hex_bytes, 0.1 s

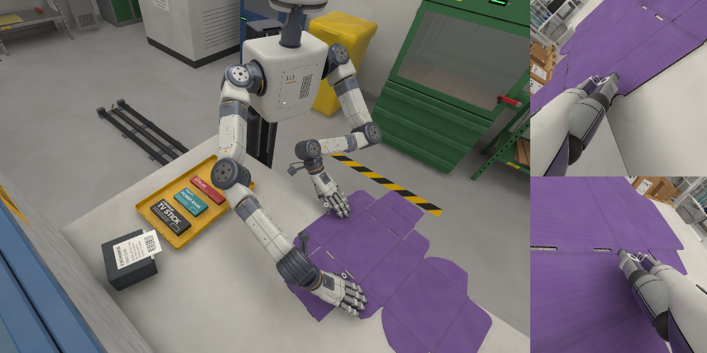R 243 803 262, 9 100 -2, 98 -10 -14, 30, tips 56 104 75, 27 144 96, 4 153 102, -18 145 97, -40 124 83. L 272 804 592, 7 99 -8, -68 11 72, 29, tips 55 -104 74, 27 -144 96, 6 -153 102, -18 -145 98, -40 -121 87. Base. Camera 1663, 6 74 67, 100 -8 0

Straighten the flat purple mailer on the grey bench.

801809766800800800BA28008008008008008008008008008008008008008008008027F3766800800800C708008008008008008007F38037FF800800800800800800800800800
